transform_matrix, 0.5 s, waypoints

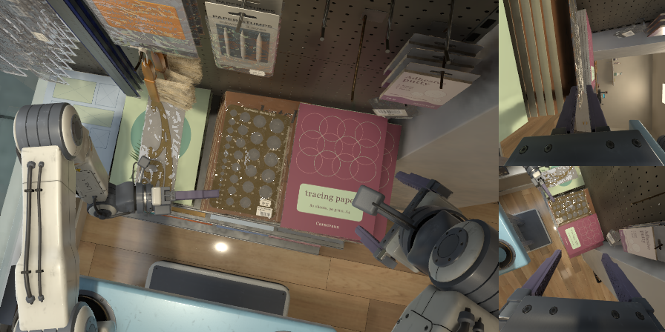R 568 -251 575, 27 11 -96, 89 -42 20, 80. L 577 20 124, 26 -95 -19, 1 -20 98, 18. Camera 487 -83 1212, 15 3 -99, 19 -98 0
right matrix: 0.377 0.885 0.271 0.568 0.902 -0.418 0.109 -0.251 0.210 0.204 -0.956 0.575; gripper: 0.080
left matrix: 0.966 0.006 0.260 0.577 0.256 -0.198 -0.946 0.020 0.046 0.980 -0.192 0.124; gripper: 0.018

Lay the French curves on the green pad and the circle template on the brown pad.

right matrix: 0.377 0.885 0.271 0.568 0.902 -0.418 0.109 -0.251 0.210 0.203 -0.956 0.575
left matrix: 0.966 0.012 0.258 0.576 0.225 -0.528 -0.819 0.024 0.127 0.849 -0.513 0.120; gripper: 0.020
